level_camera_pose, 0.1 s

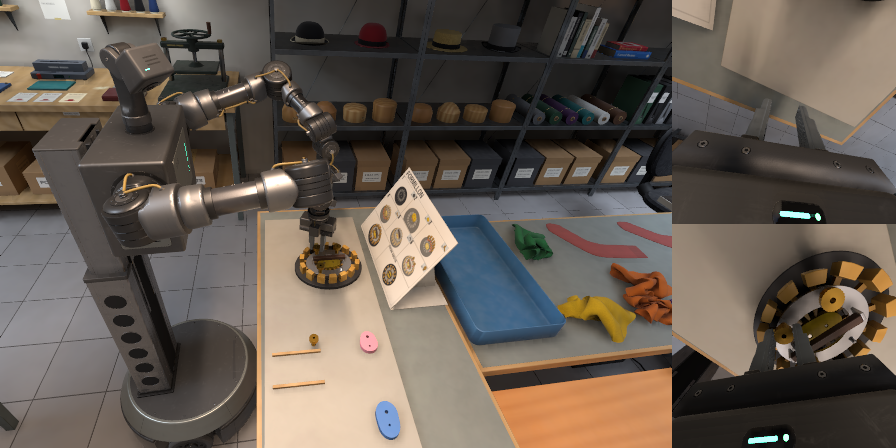R -7 829 945, 0 100 0, 96 0 -29, 25. L 3 778 1170, 0 100 0, -93 0 -37, 35. Base. Camera 904, 4 61 79, 100 -7 0
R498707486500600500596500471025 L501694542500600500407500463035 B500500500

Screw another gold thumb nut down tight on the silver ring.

R498707486500600500569500427017
